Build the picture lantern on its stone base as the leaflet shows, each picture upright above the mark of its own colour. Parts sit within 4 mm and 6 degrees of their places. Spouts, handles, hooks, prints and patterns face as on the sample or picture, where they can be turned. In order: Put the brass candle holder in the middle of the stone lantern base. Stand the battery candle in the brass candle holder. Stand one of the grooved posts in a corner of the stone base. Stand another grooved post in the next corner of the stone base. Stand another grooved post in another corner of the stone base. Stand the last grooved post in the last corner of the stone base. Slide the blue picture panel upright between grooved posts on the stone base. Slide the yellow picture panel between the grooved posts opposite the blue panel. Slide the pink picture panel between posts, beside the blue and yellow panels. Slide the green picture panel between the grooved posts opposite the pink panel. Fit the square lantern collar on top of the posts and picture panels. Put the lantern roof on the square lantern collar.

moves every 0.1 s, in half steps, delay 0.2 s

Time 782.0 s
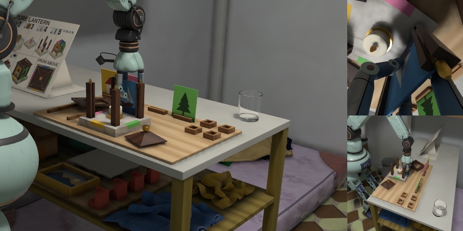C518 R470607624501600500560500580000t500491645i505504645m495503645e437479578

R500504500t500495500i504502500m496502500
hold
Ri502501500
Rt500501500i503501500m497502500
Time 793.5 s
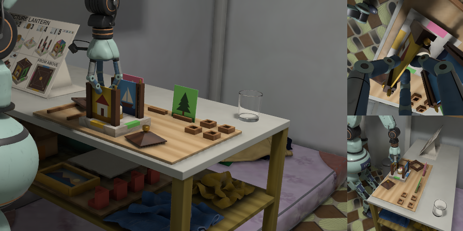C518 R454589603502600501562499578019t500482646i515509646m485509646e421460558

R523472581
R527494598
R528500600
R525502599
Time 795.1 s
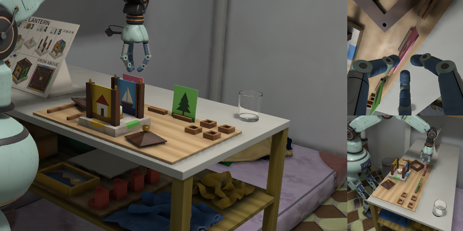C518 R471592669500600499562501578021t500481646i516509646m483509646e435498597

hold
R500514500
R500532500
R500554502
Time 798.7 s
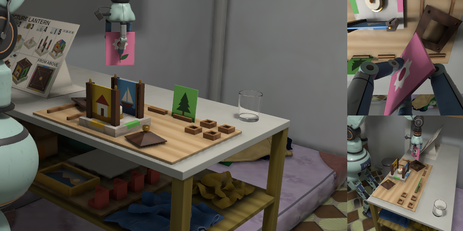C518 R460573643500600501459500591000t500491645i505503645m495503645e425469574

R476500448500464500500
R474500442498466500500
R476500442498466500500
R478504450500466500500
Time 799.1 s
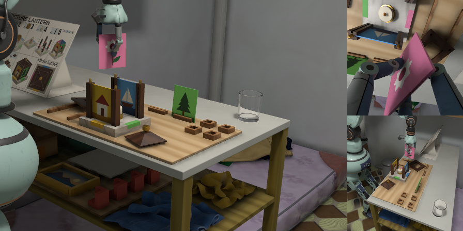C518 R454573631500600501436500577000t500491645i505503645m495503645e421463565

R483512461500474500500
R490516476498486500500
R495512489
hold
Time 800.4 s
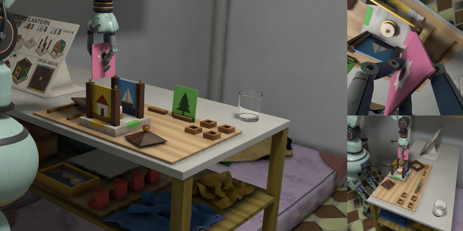C518 R451579622500600502422499562000t500491645i505503645m495503645e420461562

R500510500
R500510500
hold
R500502500
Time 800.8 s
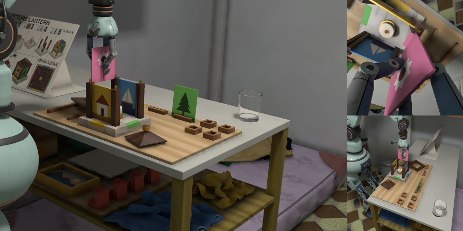C518 R450581622500600502422499562000t500491645i505503645m495503645e420462563

hold
hold
R500516500
R500532500
R500548500
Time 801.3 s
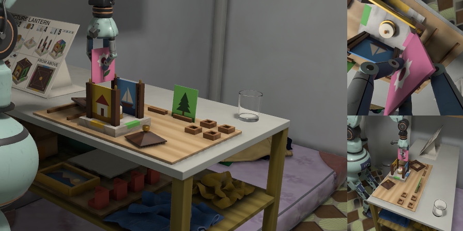C518 R450583622500600502422499562000t500491645i505503645m495503645e421462564

R500556500
R500562500
R500562500
R500558500
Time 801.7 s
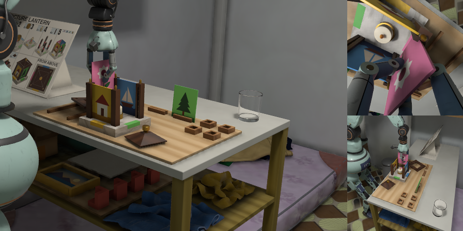C518 R450595622500600502422499562000t500491645i505503645m495503645e424467570

R500552500
R500540500
R500526500t500523485i472484475m527484475
R500514498t500508496i489494493m510494493
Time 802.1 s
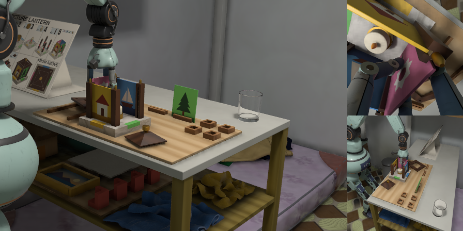C518 R451606622500600502422499562000t500491645i505503645m495503645e428472576

Rt500499500i501500500m499500500
Rt500497500i503501500m498501500
Rt500496500i504502500m497502500
Rt500497500
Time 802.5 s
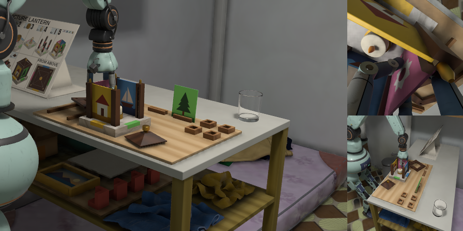C518 R451607622500600502422499562003t500488646i507505646m494505646e428473577

Rm498501500
Rt500501500i501500500
Rt500501500i503501500m496501500
Rt500500501i503501501m496502501
Rt500498501i503502501m496502501
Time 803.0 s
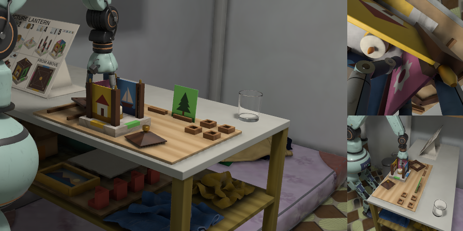C518 R451608622500600502422499562008t500486645i510506645m491506646e428473577

Ri502501501m497501501
hold
R500496500t500499500
R500480500i501500500
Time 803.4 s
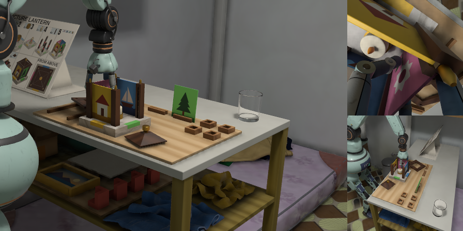C518 R451608622500600502422499562014t500485646i513508646m487508646e428473577

R500458500
R500432500
R500414502t500497500i503502500m497502500
R500412502500510500500
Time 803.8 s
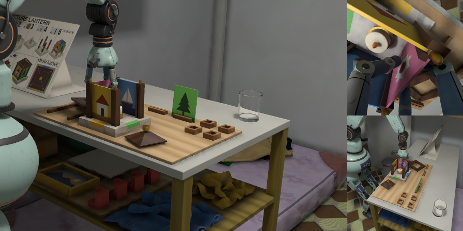C518 R451599622500600502422499562015t500484646i513508646m487508647e426468572

R502422501499522502500
R515444505499528502500
R530464507498530500500
R539480509500532500500
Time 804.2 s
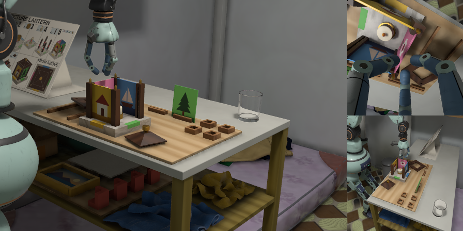C518 R452582622499600502431498572021t500481646i516509646m484509647e421462564

R539494507500536500500
R541504509498536500500
R548508511498536500500
R555510514500536500500
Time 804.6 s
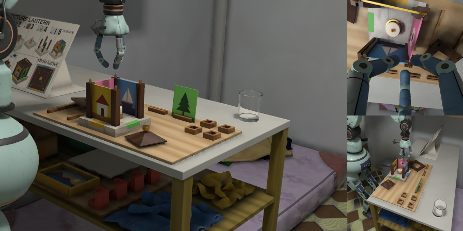C518 R460580624499600501452499587021t500481646i516509646m484509647e424464565

R558512513500536500500
R560514513500536498500
R563516514500538498500
R561516515500538500500
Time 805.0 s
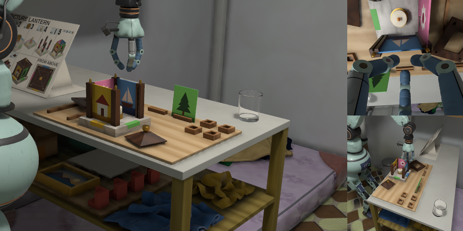C518 R473582627500600501477499597021t500481646i516509646m484509647e431469570

R563514514500536500500
R563514514500536498500
R563514514500536498500
R563516514500538500500
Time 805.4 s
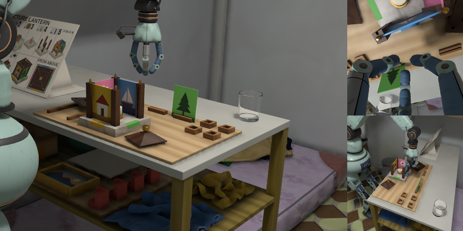C518 R487586630500600500505500600021t500481646i516509646m484509647e439477574

R563516514500538500500
R563514514500536498500
R563514514500536498500
R563514516500538498500
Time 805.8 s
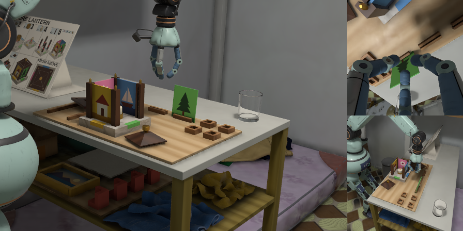C518 R500589633499600500533500594021t500481646i516509646m484509647e447486578

R561514515500536498500
R552512512501530498500
R541510509502524500500
R524506505500514500500
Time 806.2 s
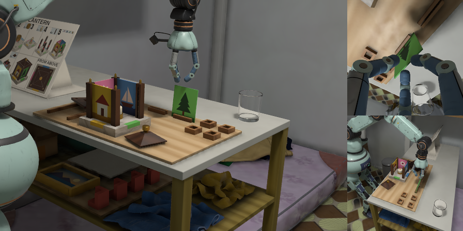C518 R513592637500600500557500582021t500481646i516509646m484509647e455497581

hold
hold
hold
hold
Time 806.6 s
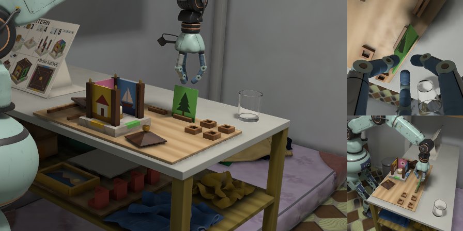C518 R516592637500600500562500579021t500481646i516509646m484509647e457500582

hold
R500516500
R500534500
R498554499502502500500
R497566497
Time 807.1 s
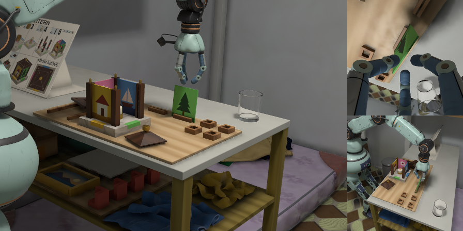C518 R516595637500600500562500579021t500481646i516509646m484509647e457501582

R497564495
R497556497t500505500i496498500m504498500
R497542497
R498530499i496498500m504497500
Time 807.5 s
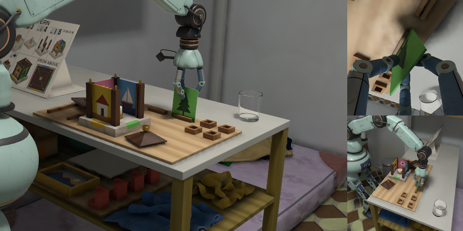C518 R516608637500600501562500578021t500481646i516509646m484509647e459507584

Rt500505500i496497500m505497500
R500504500t500504500i496497500
Rt500505500i496497500m505497500
Rt500501500i495497500m505497500
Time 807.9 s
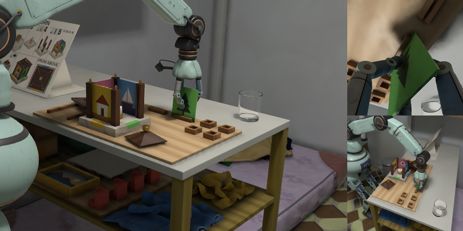C518 R515613636500600501562500578010t500488646i512507647m489506647e460508584

Rt500499500i495497500m505497500
Ri494497499m506496499
R500498500t500509496i491494494m510494494
R500478500t500522487i478487482m523486481
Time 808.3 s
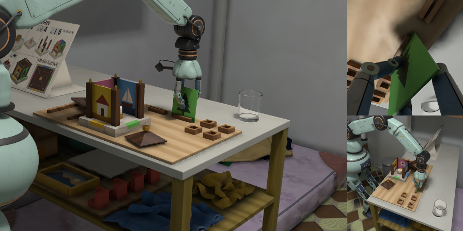C518 R515613636500600501562499578004t500488647i508505648m492505648e460508584

R498458499t500532478i466481465m534480464
R490446494500508500500t500532476i465480462m535479461
R483446490498516500500i466480464m535479463
R477450483498526500500t500530478
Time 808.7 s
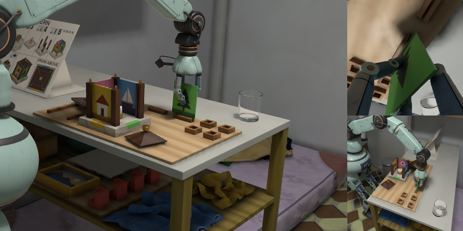C518 R515607636500600501563499578000t500491646i505504645m495503646e458503583

R473456480500536500500
R470460476500540498500
R468460477498538500500
R468460477498538500500
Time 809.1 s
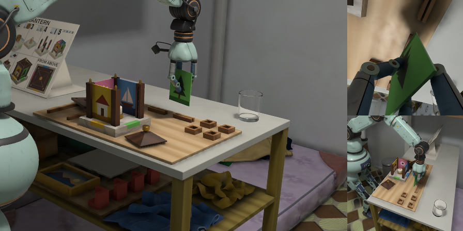C518 R510597632501600501579499562000t500491645i505504645m495504646e453492579

R467460475500540500500
R465460475500540500500
R466462477500538500500
R468464477498538500500
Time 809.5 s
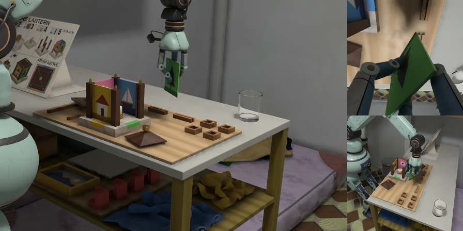C518 R503588627501600500593499536000t500491645i505504645m495504646e447481574

R468466477498538500500
R468468477500538500500
R468470477500538500500
R468474477500538500500
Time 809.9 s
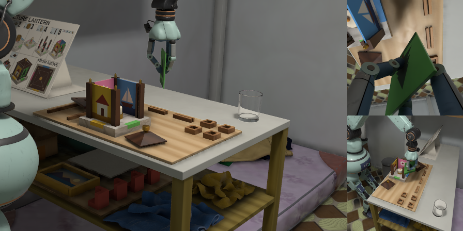C518 R495580622501600500600499508000t500491645i505504645m495504646e440473569

R465478475500536500500
R461480472498536500500
R455482467498538500500
R455488465500538500500
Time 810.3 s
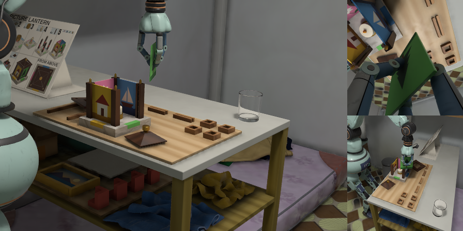C518 R488575616501600500598499479000t500491645i505504645m495504646e434467563

R455494465500538500500
R458500469500540500500
R463504474500538498500
R471512480500526498500
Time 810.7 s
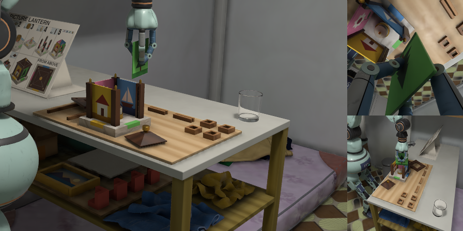C518 R478573609501600499588498452000t500491645i505504645m495504646e427461557

R478518485498512500500
R490512492499504502500
R498504499
hold
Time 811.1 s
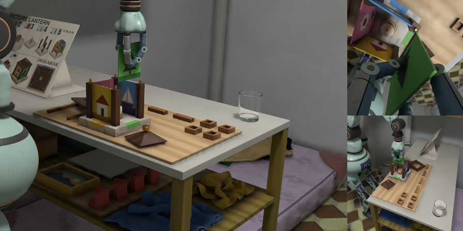C518 R472576604502600498579498438000t500491645i505504645m495504646e425460555

hold
R500506500
R502514500
R502516500
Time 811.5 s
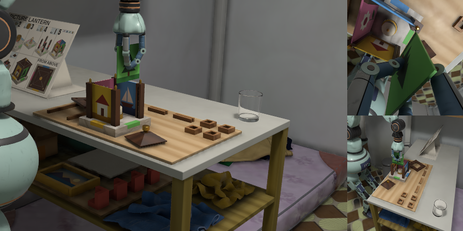C518 R472576604501600498578498438000t500491645i505504645m495504646e425460556

R502514501498498499500
R500512500
R500512500500500500500
R500512500
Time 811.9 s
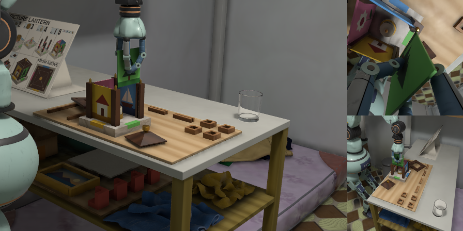C518 R473579605502600497579497439000t500491645i505504645m495504646e426461557

R500510500
R500506500
hold
hold
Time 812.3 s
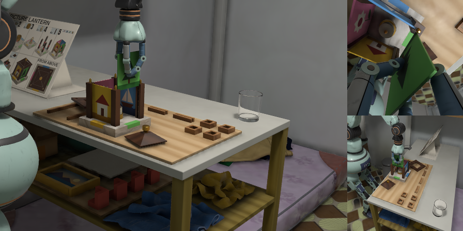C518 R473582604502600498579497439000t500491645i505504645m495504646e427462558

hold
R500514500
R500532500
R500548500
R498558500
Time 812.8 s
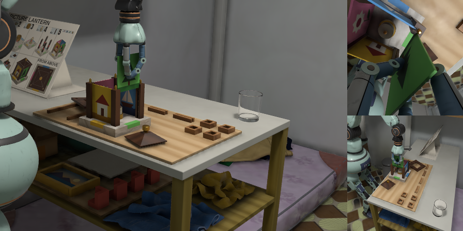C518 R473585604501600498579497439000t500491645i505504645m495504646e429463560

R498562500
R500562500
R500558500
R500552500
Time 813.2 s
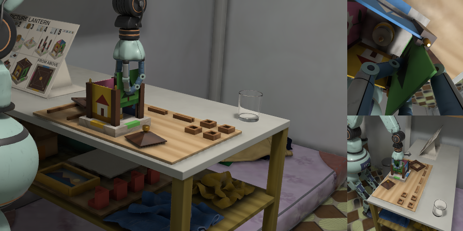C518 R473598605501600497579497439000t500491645i505504645m495504646e434468566

R500538500
R500526500t500524484i473484475m528483474
R498514499t500509496i489494493m511493493
R500504500t500499500i501500500m499500500
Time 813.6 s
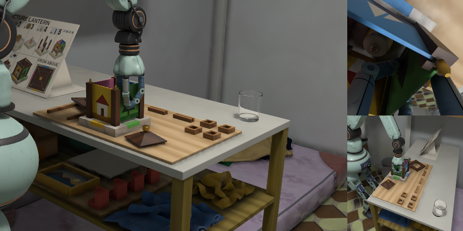C518 R472607604501600497579497438000t500491646i505504645m495504646e438473570

Rt500497500i502501500m497501500
Rt500495500i504502500m496502500
Rt500493500i506502500m493503500
Rt500493500i506502500m493503500
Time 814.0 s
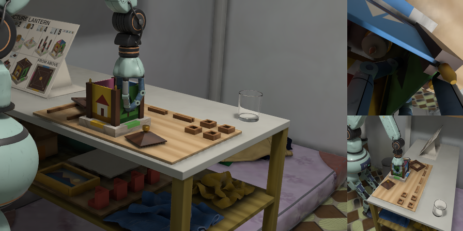C518 R473608604502600498579497438005t500488646i507506646m493506646e438473570

Rt500498500m495502500
Ri503501501
Rt500502501
hold
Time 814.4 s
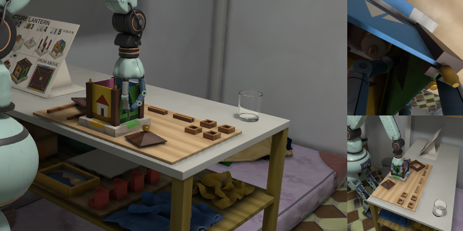C518 R472608604502600498579497439016t500483646i513507646m487508646e438473570

hold
hold
R500484500
R500466500
R500444500
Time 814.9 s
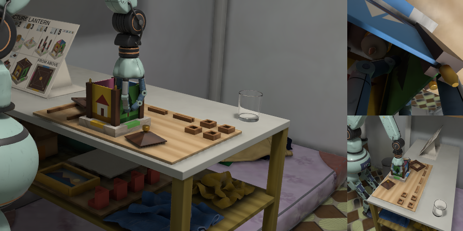C518 R473606604502600497579497439016t500484647i514508647m486508646e438473570

R500428500
R500422500
R500424500
R500442500
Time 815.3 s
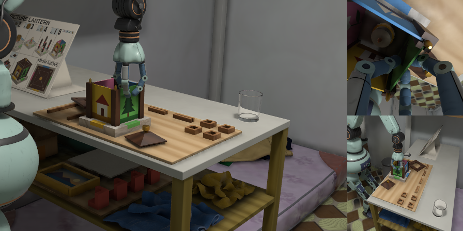C518 R472592604502600498579497439016t500484647i514508647m486508646e431466563

R500462500
R500482500
hold
hold
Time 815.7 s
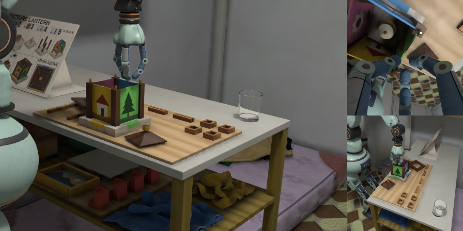C518 R472583604502600498579497439016t500484647i514508647m486508646e427462559

hold
Rt500491503i508505503m492504503
Rt500469506i527516506m473515506
Rt500451504i545526504m454526504
Rt500444497i549528497m451528498
Rt500462494i535521494m464521494
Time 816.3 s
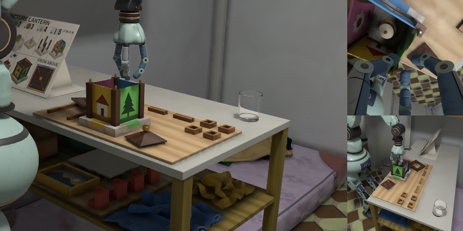C518 R472583604502600498579497439049t500466652i528516651m473516651e428462559

Rt500479494i519511494
Rm493504497
hold
Rt500499500
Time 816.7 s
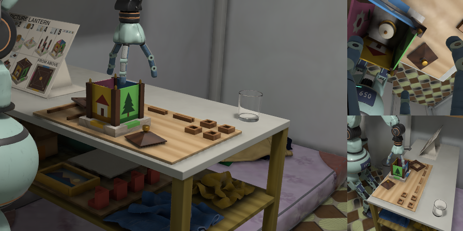C518 R472583604502600498579497439142t500419647i569540647m430540647e428462559

R499500504500498500500t500508501i494497500m506497500
R488500517500490500500t500514500i490494500m510494500
R475500535499480502500t500512500
R466500547499470502500t500508499i492495499m509495499
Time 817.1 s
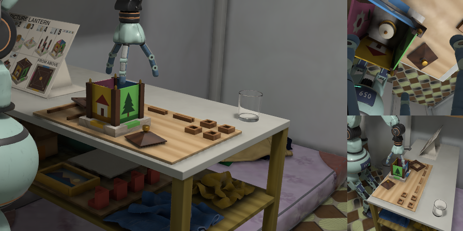C518 R472583605502600498580497440140t500421647i568539647m432539647e427462559

R461502554499464502500t500506499i491495499m509495499
R460502559499462504500t500505500i491495500m509495500
R458504559499464504500t500506500i490494500m510494500
R458502559499464504500t500507500i489494500m511494500
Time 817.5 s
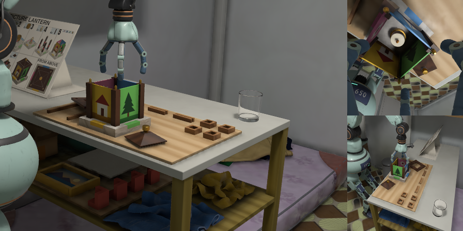C518 R464583616501600496592498460114t500434647i556532647m445532647e426464565

R460502557499464504500t500508500i490494500m510494500
R460502557501462504500t500508500i490494500m510494500
R460502557501464504500t500508500i490494496m510494496
R458502557499464506500t500508500i490494492m510494492
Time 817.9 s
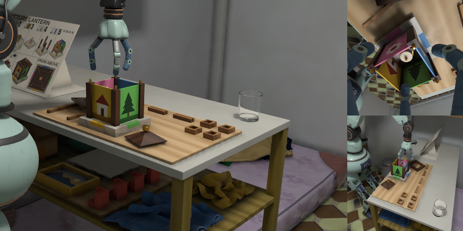C518 R455584628499600495599500486090t500442647i544526647m456525647e424468572

R458502557499464506500t500508500i489494488m511494488
R460502559501462504500t500510497i495497493m504498494
R460502557501464504500t500512493i496498494m504498494
R460504557501464506500t500512490i497499496m503498496
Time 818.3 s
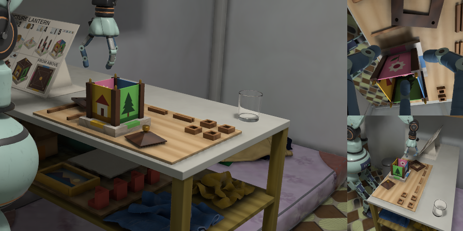C518 R446584641497600494599504514064t500452647i531518638m469518638e422472579

R460502557501464506500t500511489
R460502557501464504500t500512495i491495496m508495496
R460504557501464504500t500499501i500499500m500500499
R463508552501464506500t500499498i501500500m499501500
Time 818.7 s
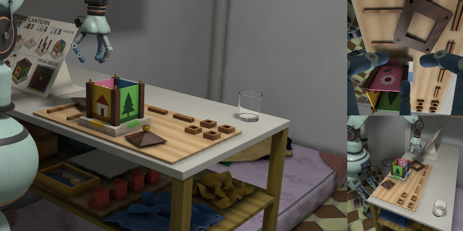C518 R437584653496600493591507541048t500467635i527516633m473516633e419478587

R466512547501466506500t500501498i497498498m503498498
R470522540501470504500t500501497i502501500m498501501
R474536531501476504500t500500499
R478560520500486502500t500499499
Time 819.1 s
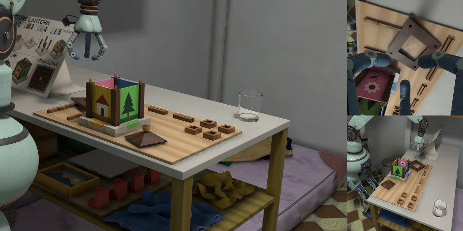C518 R429586664494600492577509564042t500469634i524514631m475514631e417485594

R483582508i502501501
R489594498
R492590494
R495570495502500501500
